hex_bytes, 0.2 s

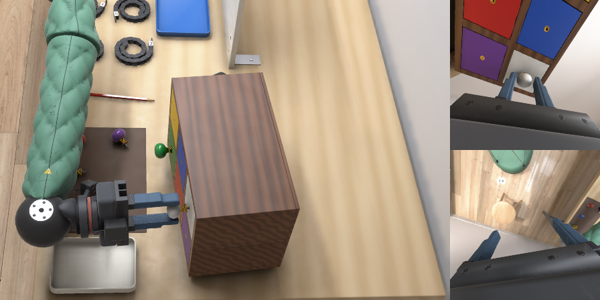R -582 822 759, 0 100 0, 79 0 61, 110. L 20 1056 664, 99 1 17, -2 -98 18, 36. Camera 1222, 8 80 60, 99 -10 0

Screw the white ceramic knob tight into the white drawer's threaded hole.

8008008008008008000007FA7FF8068038012A1AB7
